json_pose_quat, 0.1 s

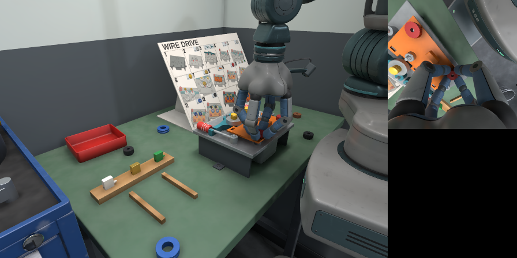R 297 37 108, 0 0 -100, 0 100 0, 18, tips 0 -18 156, 19 0 156, 0 19 156, -19 0 157. Base. Camera 133 524 364, 52 -72 -45, -82 -58 -1
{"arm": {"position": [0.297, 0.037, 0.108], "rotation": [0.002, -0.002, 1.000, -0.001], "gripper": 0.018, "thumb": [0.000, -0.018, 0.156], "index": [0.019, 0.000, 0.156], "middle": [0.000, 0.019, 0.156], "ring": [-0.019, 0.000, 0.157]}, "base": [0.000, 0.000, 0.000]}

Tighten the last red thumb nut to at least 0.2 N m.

{"arm": {"position": [0.297, 0.037, 0.109], "rotation": [0.001, 0.257, 0.966, -0.002], "gripper": 0.003, "thumb": [0.000, 0.008, 0.140], "index": [-0.020, 0.000, 0.128], "middle": [0.000, -0.019, 0.127], "ring": [0.020, 0.000, 0.127]}}
